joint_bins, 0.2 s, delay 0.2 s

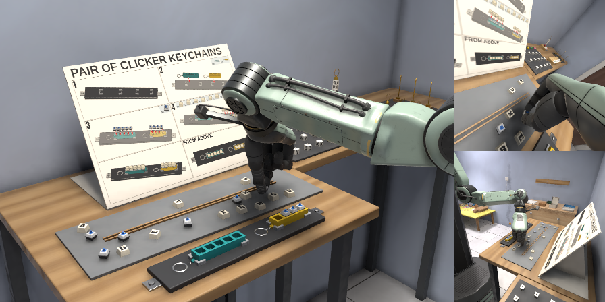R joints -25 16 82 -37 -92 80, 605 111 40, 0 0 -100, 53 -85 0, 0, tips 19 44 149, 22 70 150, 8 53 81, -13 49 72. Torso joints 727. Base. Camera -148 647 486, 80 -47 -38, -51 -86 0

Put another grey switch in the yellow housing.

126 102 165 146 152 72 0 128 128 128 128 128 128 128 128 128 128 128 128 128 128 128 128
